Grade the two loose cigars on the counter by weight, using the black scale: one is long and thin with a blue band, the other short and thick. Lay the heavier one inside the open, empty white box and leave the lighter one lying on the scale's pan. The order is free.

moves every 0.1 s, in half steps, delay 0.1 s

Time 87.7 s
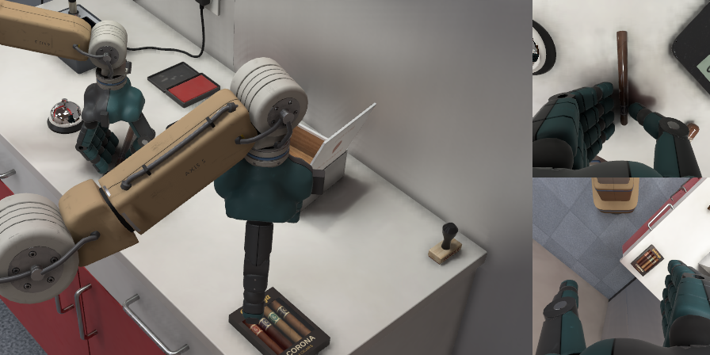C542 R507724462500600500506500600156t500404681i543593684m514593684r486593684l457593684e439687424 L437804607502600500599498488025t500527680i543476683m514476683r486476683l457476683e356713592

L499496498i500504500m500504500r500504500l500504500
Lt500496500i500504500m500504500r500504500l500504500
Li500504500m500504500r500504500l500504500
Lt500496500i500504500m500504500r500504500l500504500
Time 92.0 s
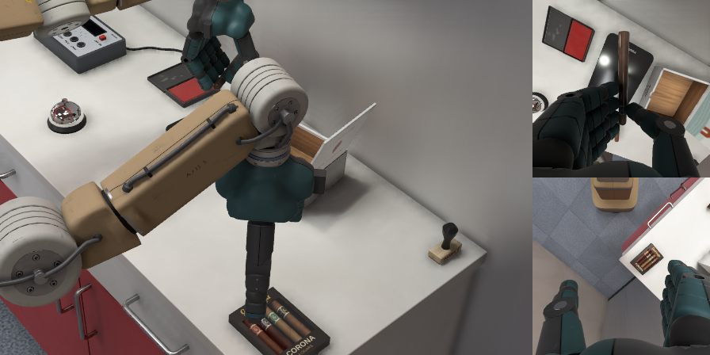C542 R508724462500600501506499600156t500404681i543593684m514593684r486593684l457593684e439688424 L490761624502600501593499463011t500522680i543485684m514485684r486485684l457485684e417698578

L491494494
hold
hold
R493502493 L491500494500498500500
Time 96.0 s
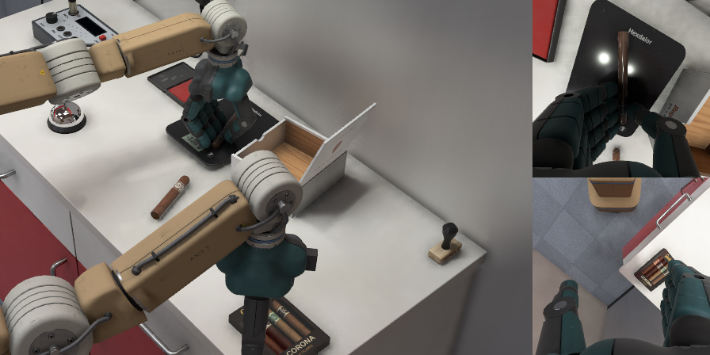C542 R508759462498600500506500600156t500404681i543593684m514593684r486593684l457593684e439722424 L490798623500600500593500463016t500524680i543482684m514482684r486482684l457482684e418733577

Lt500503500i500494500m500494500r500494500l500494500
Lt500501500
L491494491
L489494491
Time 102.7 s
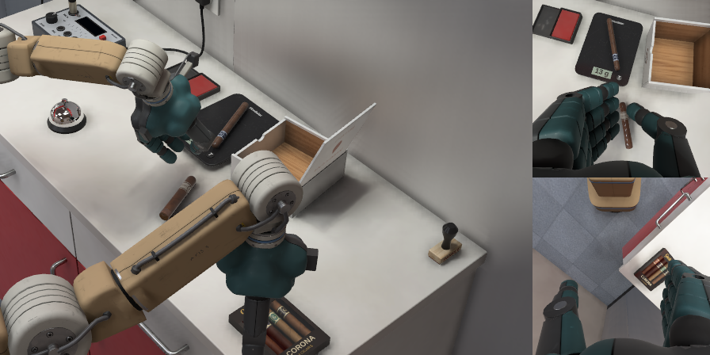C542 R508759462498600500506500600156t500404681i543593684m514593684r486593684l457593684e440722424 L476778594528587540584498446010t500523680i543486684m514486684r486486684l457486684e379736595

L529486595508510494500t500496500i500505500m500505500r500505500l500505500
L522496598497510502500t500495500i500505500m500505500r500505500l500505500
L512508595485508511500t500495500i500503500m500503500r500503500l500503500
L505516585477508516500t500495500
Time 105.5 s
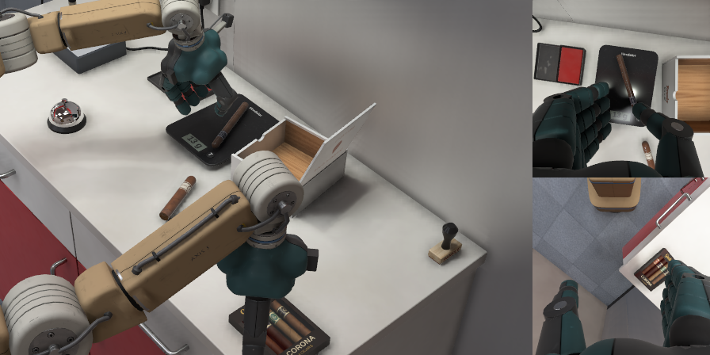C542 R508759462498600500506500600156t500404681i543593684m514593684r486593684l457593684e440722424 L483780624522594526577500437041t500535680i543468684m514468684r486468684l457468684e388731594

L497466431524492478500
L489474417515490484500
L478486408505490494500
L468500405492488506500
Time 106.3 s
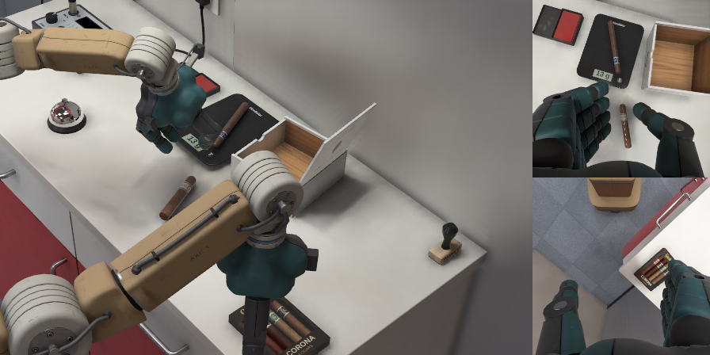C542 R508759462498600500506500600156t500404681i543593684m514593684r486593684l457593684e440722424 L474778589521593531586498449042t500535680i543468684m514468684r486468684l457468684e382735594

L467544427467492519500
L473552436468492518500
L480556448470492517500
L485550462477494512500
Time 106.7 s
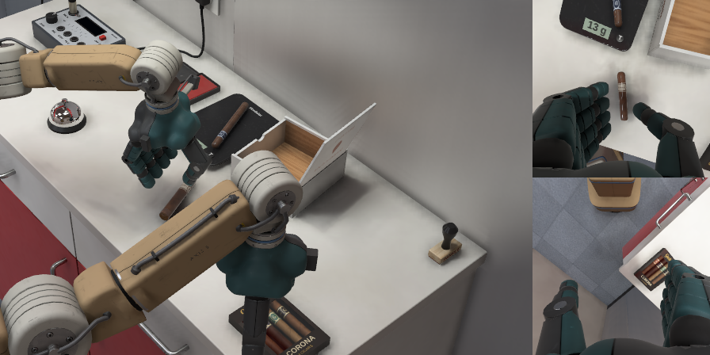C542 R508759462499600500506500600156t500404681i543593684m514593684r486593684l457593684e440722424 L467789575506599510590499456042t500535680i543468684m514468684r486468684l457468684e385744590

L490538475484496509500
L493522487491498504500
L497506492
hold
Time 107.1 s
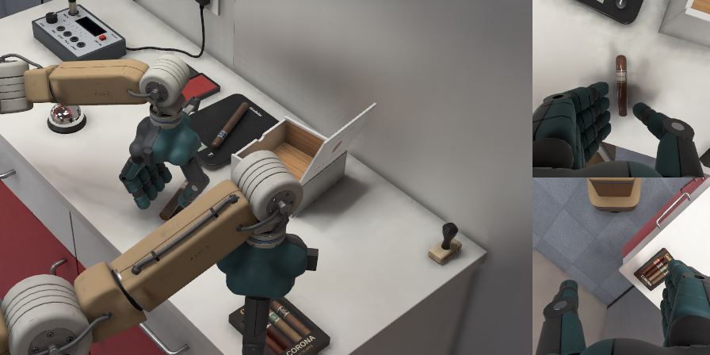C542 R508759462498600500506500600156t500404681i543593684m514593684r486593684l457593684e440722424 L466797570501600500591499458042t500535680i543468684m514468684r486468684l457468684e386750587

hold
hold
L498508497499500498500t500499500i500501500m500501500r500501500l500501500
L498520494498498497500t500497500i500502500m500502500r500502500l500502500
L496526495t500498500
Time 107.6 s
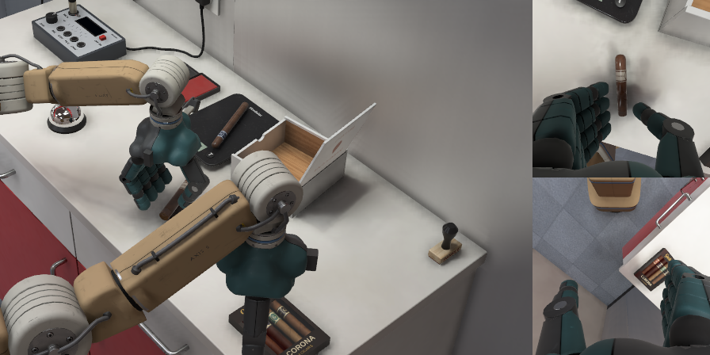C542 R508759462498600500506500600156t500404681i543593684m514593684r486593684l457593684e440722424 L466798570501600499591499458042t500535680i543468684m514468684r486468684l457468684e386751587

L498522497500500497500
L498514497t500495499i500502500m500502500r500502500l500502500
L498504497t500495500i500505500m500505500r500505500l500505500
Li500505500m500505500r500505500l500505500
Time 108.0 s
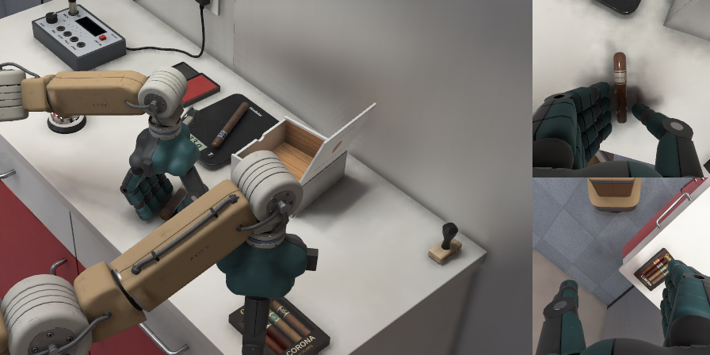C542 R508759462498600500506500600156t500404681i543593684m514593684r486593684l457593684e440722424 L466803569502600499591497458037t500533680i543470684m514470684r486470684l457470684e384754585

Lt500496500i500505500m500505500r500505500l500505500
Lt500496500i500505500m500505500r500505500l500505500
Lt500496500i500505500m500505500r500505500l500505500
Lt500496500i500505500m500505500r500505500l500505500
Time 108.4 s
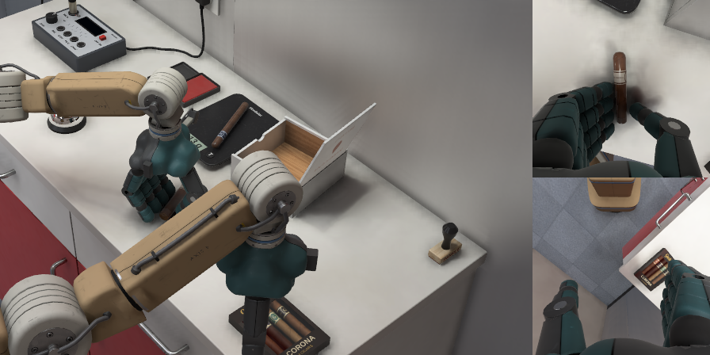C542 R508759462498600500506500600156t500404681i543593684m514593684r486593684l457593684e440722424 L466804569502600499591497458025t500528680i543476684m514476684r486476684l457476684e384755585

Lt500496500i500505500m500505500r500505500l500505500
Lt500496500i500505500m500505500r500505500l500505500
Lt500501500i500505500m500505500r500501500l500505500
Li500502500m500499500r500499500l500505500
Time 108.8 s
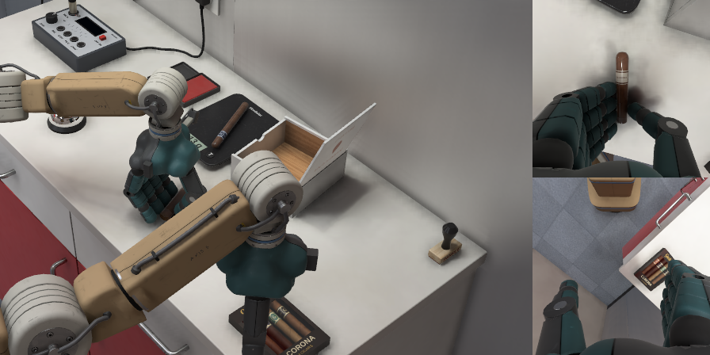C542 R508759462498600500506500600156t500404681i543593684m514593684r486593684l457593684e440722424 L466803569503600499591497458018t500526680i543481684m514481684r486481684l457481684e384755585

Li500500499m500499500l500506500
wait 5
Ll500502500
Lt500497499i500502499m500502499r500502499l500502499
Lt500494498i500503499m500503499r500503499l500503499
Lt500492498i500504499m500504499r500504499l500504499
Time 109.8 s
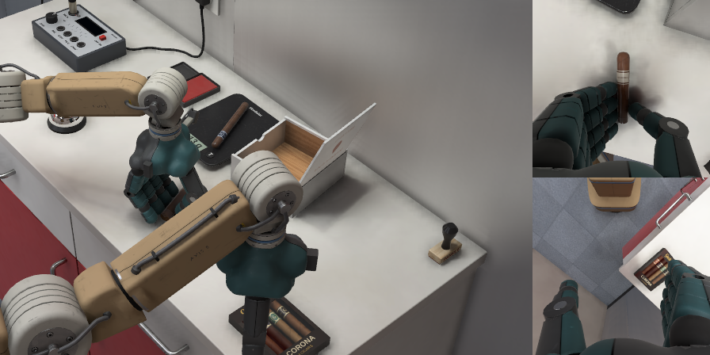C542 R508759462498600500506500600156t500404681i543593684m514593684r486593684l457593684e440722424 L466804569503600499591497458019t500527680i543482683m514482683r486482683l457482683e384755585

Lt500492498
hold
L497488502503500498500
L499476506505500496500
L501458512511502495500
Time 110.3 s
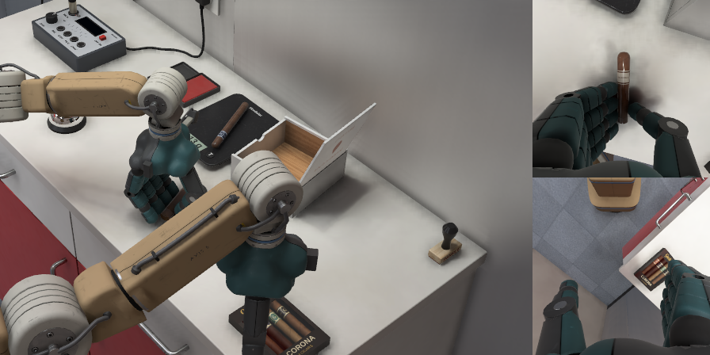C542 R508759462498600500506500600156t500404681i543593684m514593684r486593684l457593684e440722424 L466802570503600500591497458017t500526680i543483684m514483684r486483684l457483684e384753586

L504444522517504493500
L509430536523506488500
L514424547527506486500
L518428556531506485500
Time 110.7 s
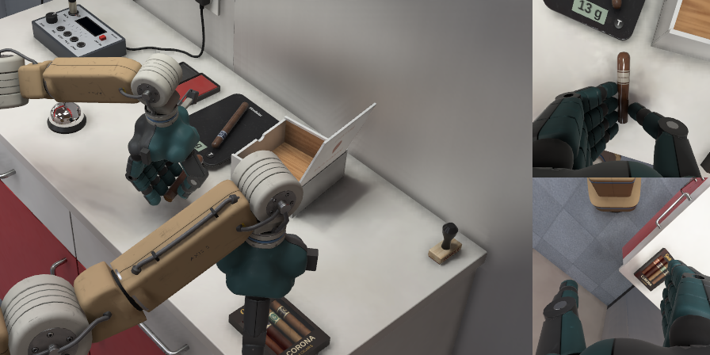C542 R508759462498600500506500600156t500404681i543593684m514593684r486593684l457593684e440722424 L468790576511598514589497455017t500526680i543483684m514483684r486483684l457483684e383744591

L520438562533506484500
L524450567532508482500
L526456573532508482500
L526464580528508484500
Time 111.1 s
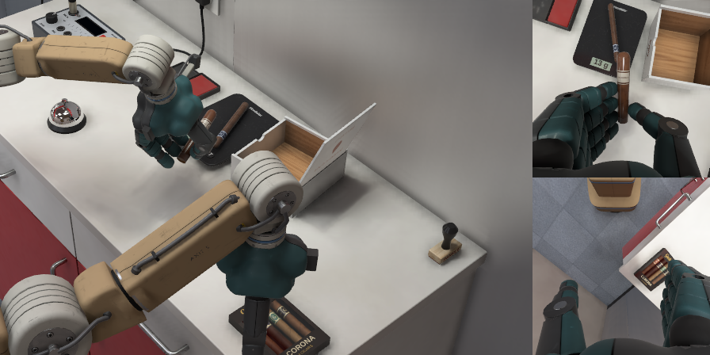C542 R508759462498600500506500600156t500404681i543593684m514593684r486593684l457593684e440722424 L473780588522592532587497450017t500526680i543483684m514483684r486483684l457483684e382738594

L524472588522508486500
L519488598510510493500
L511502601497512502500
L504516594484512512500
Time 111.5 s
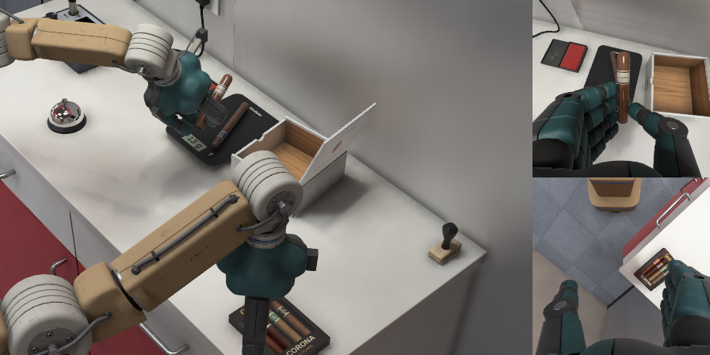C542 R508759462498600500506500600156t500404681i543593684m514593684r486593684l457593684e440722424 L480775607532584543583497444017t500526680i543483684m514483684r486483684l457483684e378729597

L495526582477510519500
L492532567474508522500
L491536556474506522500
L490538544475506520500
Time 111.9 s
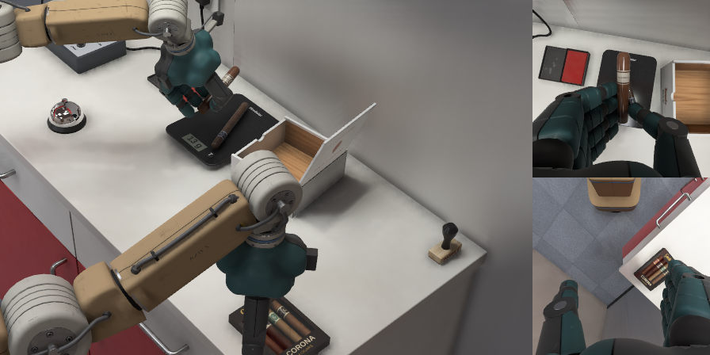C542 R508759462499600500506500600156t500404681i543593684m514593684r486593684l457593684e440722424 L481781628522594525578498438017t500526680i543483684m514483684r486483684l457483684e386730595

L489538535475506520500
L486538525480506520500
L486538515483506517500
L485536503486506515500
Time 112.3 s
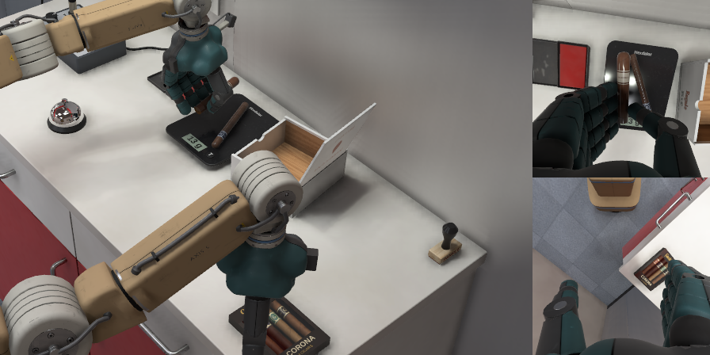C542 R508759462499600500506500600156t500404681i543593684m514593684r486593684l457593684e440722424 L480788636510599509576498435017t500526680i543483684m514483684r486483684l457483684e399732589

L484530492489504513500
L487520485494502509500
L489508485
hold
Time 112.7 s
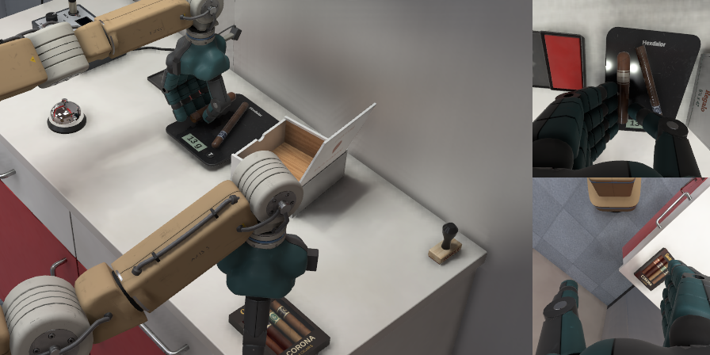C542 R508759462499600500506500600156t500404681i543593684m514593684r486593684l457593684e440722424 L478796637500600499574499432017t500526680i543483684m514483684r486483684l457483684e413728582

L489496491
L490494490500500500500
hold
hold
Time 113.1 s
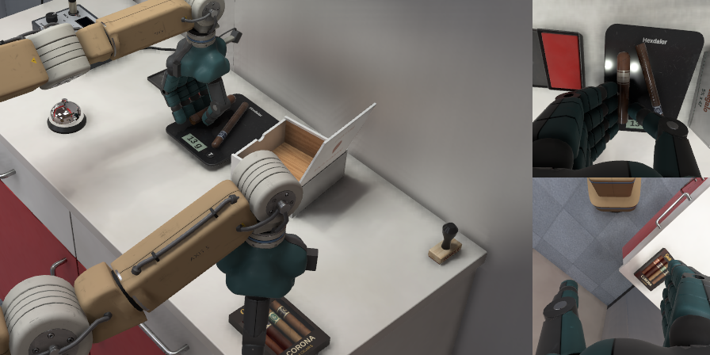C542 R508759462498600500506500600156t500404681i543593684m514593684r486593684l457593684e440722424 L478796637500600500573500432017t500526680i543483684m514483684r486483684l457483684e414728582

L490498490
L489502491
L490504493
L491504491
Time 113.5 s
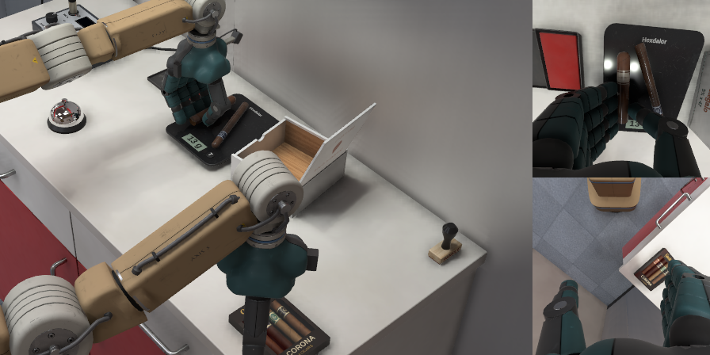C542 R508759462498600500506500600156t500404681i543593684m514593684r486593684l457593684e440722424 L478797637500600500573500432017t500526680i543483684m514483684r486483684l457483684e414729582

L492504489i500504498
L490506490
L490506490
L489494488
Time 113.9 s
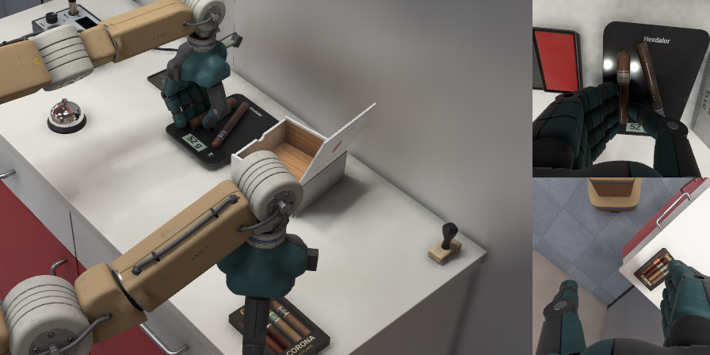C542 R508759462498600500506500600156t500404681i543593684m514593684r486593684l457593684e440722424 L478799637500600500574500432017t500526680i543483684m514483684r486483684l457483683e415728581

hold
L490494493
hold
hold
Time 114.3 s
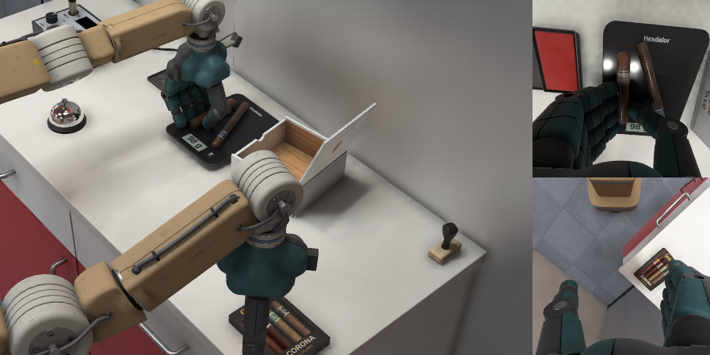C542 R508759462498600500506500600156t500404681i543593684m514593684r486593684l457593684e440722424 L478799637500600500574500432017t500526680i543483683m514483683r486483684l457483683e415729581

hold
L490492490t500495499i500503499m500502499r500502499l500502499
Lt500499500i500501500m500501500r500501500l500501500
L490488490t500501500i500499500m500499500r500499500l500499500
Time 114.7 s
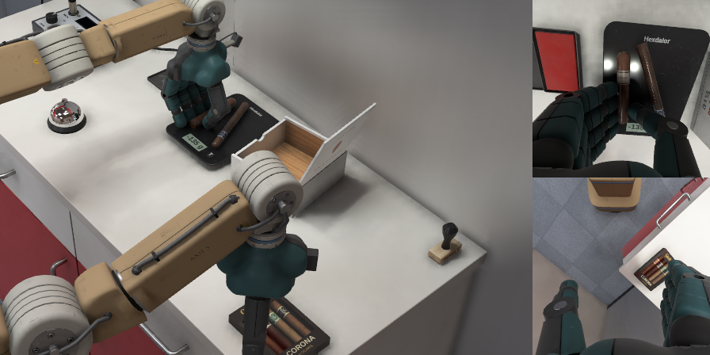C542 R508759462498600500506500600156t500404681i543593684m514593684r486593684l457593684e440722424 L478799637500600500574500432017t500526680i543483683m514483683r486483683l457483683e415728581

Lt500501500i500498500m500498500r500498500l500498500
L489488491t500502500i500497500m500497500r500497500l500497500
Lt500502500i500497500m500497500r500497500l500497500
Lt500506500i500492500m500492500r500492500l500492500
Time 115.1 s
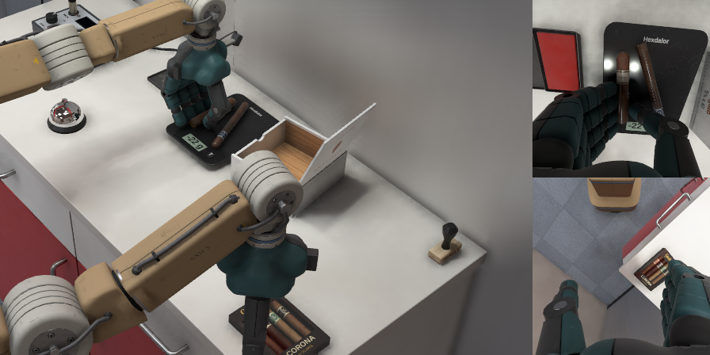C542 R508759462498600500506500600156t500404681i543593684m514593684r486593684l457593684e440722424 L478798637500600500574500432021t500528680i543481684m514481684r486481684l457481684e414728581

Li500491500m500491500r500491500l500491500
Lt500503500
hold
hold
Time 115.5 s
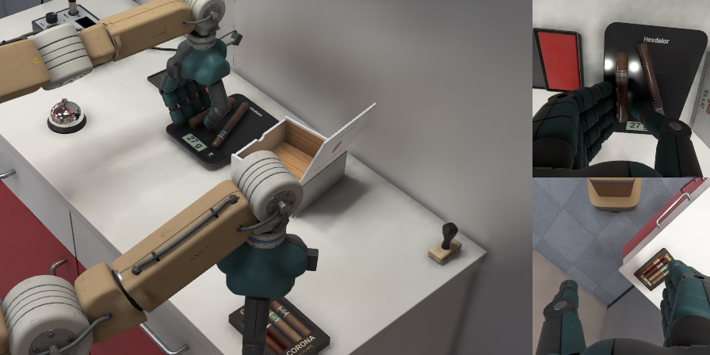C542 R508759462498600500506500600156t500404681i543593684m514593684r486593684l457593684e440722424 L478798637500600500574500432034t500532681i543472684m514472684r486472684l457472684e414728581

L490494490
hold
L490496490t500496500i500504500m500504500r500504500l500504500
L490498490t500495500i500506500m500506500r500506500l500506500
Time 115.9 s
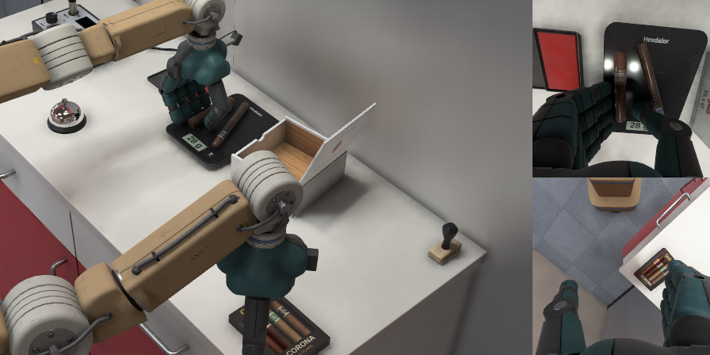C542 R508759462498600500506500600156t500404681i543593684m514593684r486593684l457593684e440722424 L478798637500600500574500432035t500532681i543471684m514471684r486471684l457471684e414728581

L490500490t500495500
Lt500495500i500506500m500506500r500506500l500506500
Lt500495500i500506500m500506500r500506500l500506500
Lt500495500i500506500m500506500r500506500l500506500
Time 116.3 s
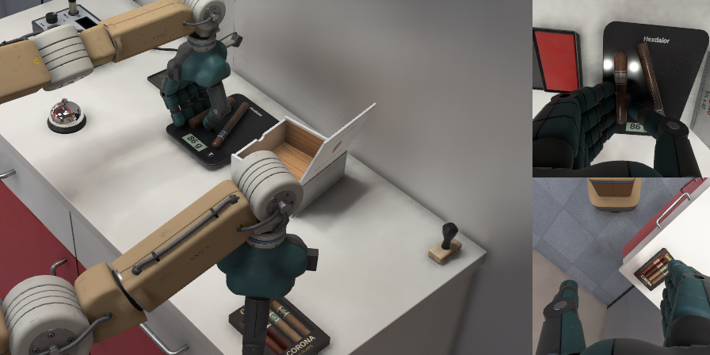C542 R508759462498600500506500600156t500404681i543593684m514593684r486593684l457593684e440722424 L478799637500600500574500432023t500527680i543478684m514478684r486478684l457478684e415729581

Lt500495500i500506500m500506500r500506500l500506500
Lt500500499i500506500m500501500r500500499l500506500
Lt500500499i500501499r500499499l500506499
Ll500507499
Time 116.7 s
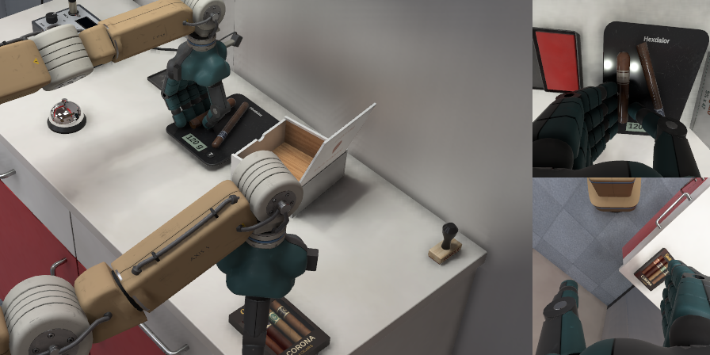C542 R508759462498600500506500600156t500404681i543593684m514593684r486593684l457593684e440722424 L478798637500600500574500432019t500527681i543483684m514483684r486483684l457483684e415729581

hold
Lt500499500l500506500
Lr500498500
hold
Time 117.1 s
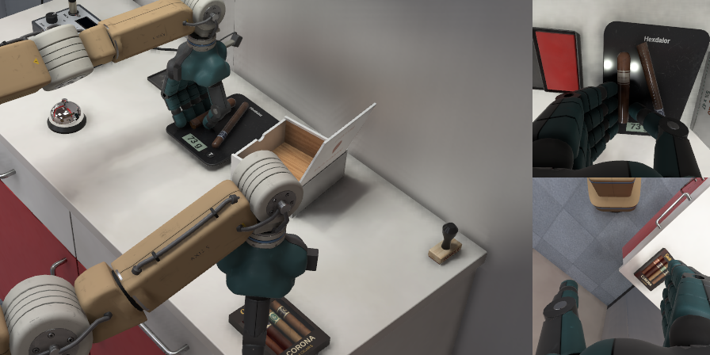C542 R508759462498600500506500600156t500404681i543593684m514593684r486593684l457593684e440722424 L478799637500600500574500432019t500528681i543483684m514483684r486483684l457483684e415729581

hold
Lt500497499i500501499m500501499r500501499l500501499
Lt500494498i500503499m500503499r500503499l500503499
Lt500491497i500504499m500504499r500504499l500504499
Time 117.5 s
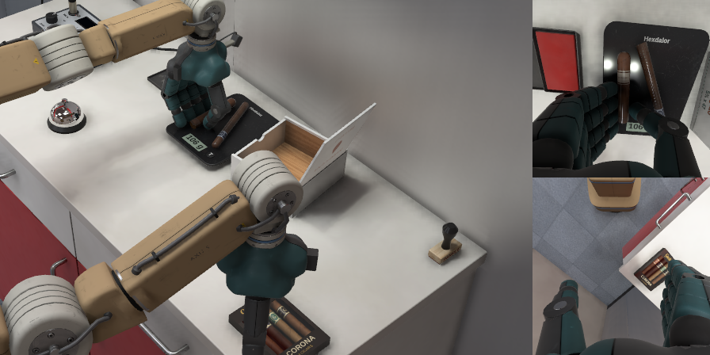C542 R508759462498600500506500600156t500404681i543593684m514593684r486593684l457593684e440722424 L478799637500600500574500432018t500528681i543483683m514483683r486483683l457483683e415729581

hold
hold
hold
L490484490500496497500
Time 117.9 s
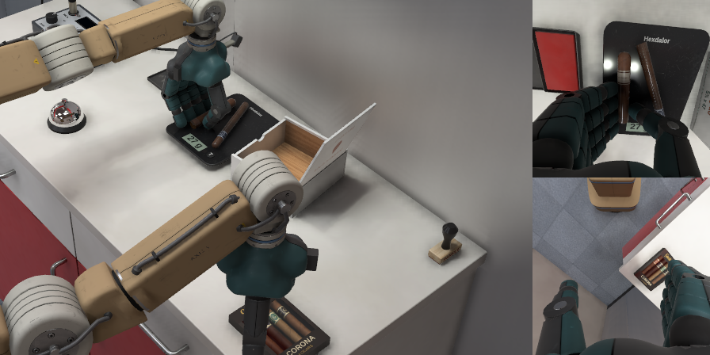C542 R508759462498600500506500600156t500404681i543593684m514593684r486593684l457593684e440722424 L478799637500600500574500432017t500527680i543484684m514484684r486484684l457484684e415729581

L494472492499494496500
L501460494499488491500
L513450491497482485500
L526448488497476482500
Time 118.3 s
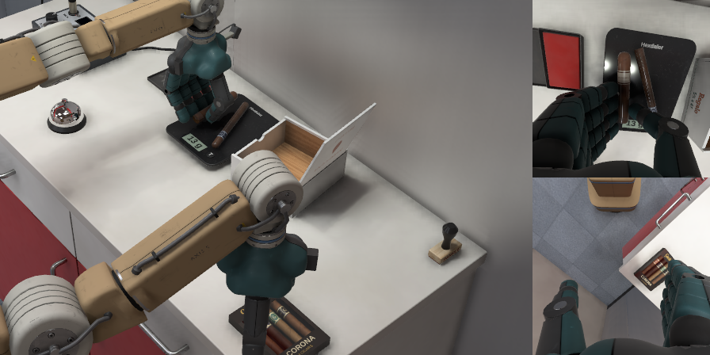C542 R508759462498600500506500600156t500404681i543593684m514593684r486593684l457593684e440722424 L480793637504600499578496437017t500527680i543484684m514484684r486484684l457484684e413728583

L540450483496472478500
L551454478498470477500
L555460477500470476500
L560464477501470474500
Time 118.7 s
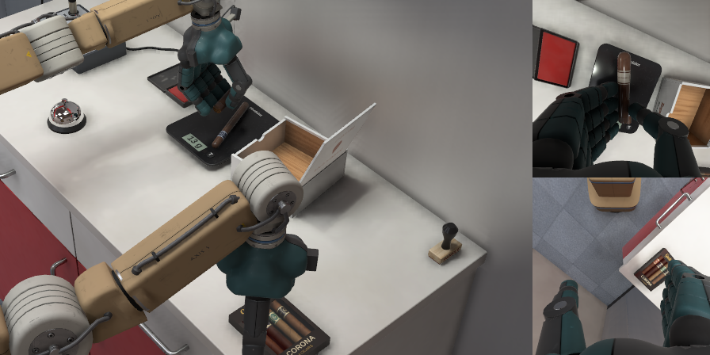C542 R508759462498600500506500600156t500404681i543593684m514593684r486593684l457593684e440722424 L492783633522598499588480457017t500527680i543484684m514484684r486484684l457484684e409727585

L561468475501470474500
L565470470502470476500
L569470465501470477500
L571468458500468480500
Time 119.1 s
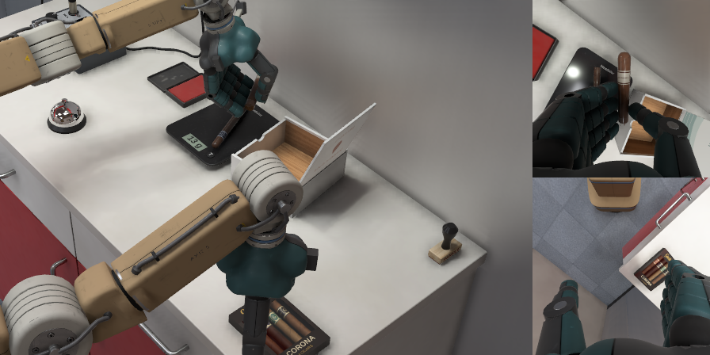C542 R508759462498600500506500600156t500404681i543593684m514593684r486593684l457593684e440722424 L506778629536593506591466475017t500527680i543484684m514484684r486484684l457484684e408729585

L568470451498466484500
L563474440490466490500
L554476431483468497500
L540482426478472504500
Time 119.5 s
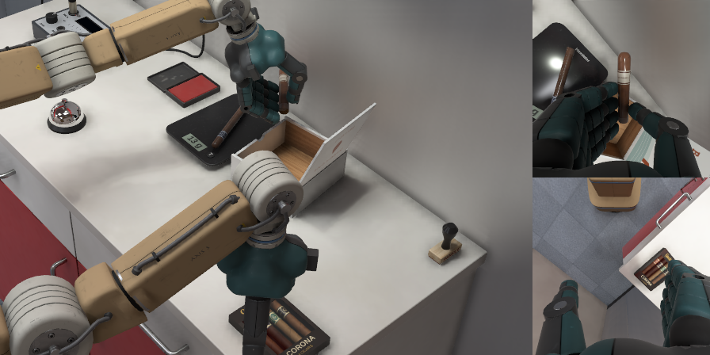C542 R508759462498600500506500600156t500404681i543593684m514593684r486593684l457593684e440722424 L522772616541590510591458504017t500527680i543484684m514484684r486484684l457484684e419731577

L528490426475478506500
L518500433472480506500
L511508437469480505500
L506518444471482504500
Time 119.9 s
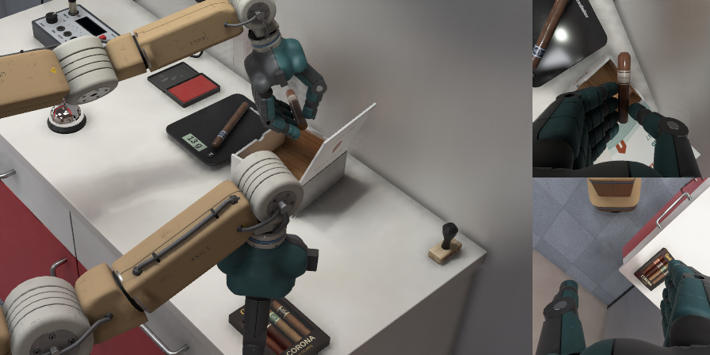C542 R508759462499600500506500600156t500404681i543593684m514593684r486593684l457593684e439722424 L528773602536593497590466527017t500527680i543484684m514484684r486484684l457484684e429726569

L502522452475484503500
L495520466481488501500
L494510477487494499500
L491504487493498500500
